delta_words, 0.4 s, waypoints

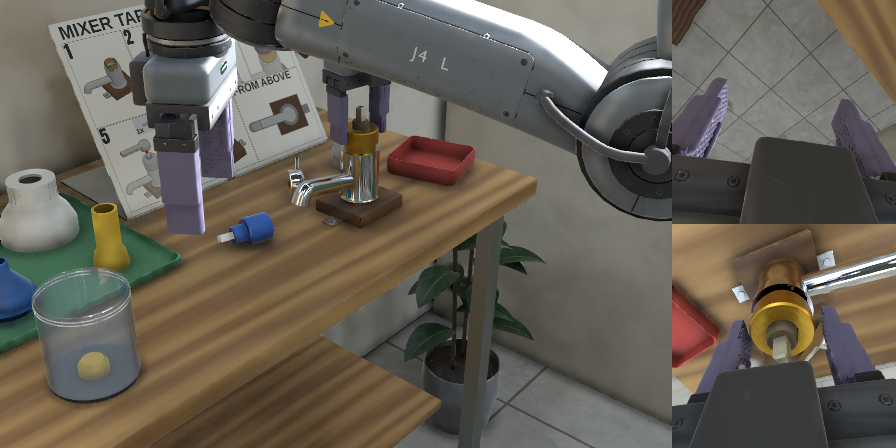R 32 473 1157, 0 100 0, -78 0 -62, 63. L -112 319 644, 0 100 0, 12 0 99, 94. Base. Camera 1453, 0 48 88, 100 0 0

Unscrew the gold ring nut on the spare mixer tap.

R right 1 down 1 near 1 cw 50 L right 0 B500500500
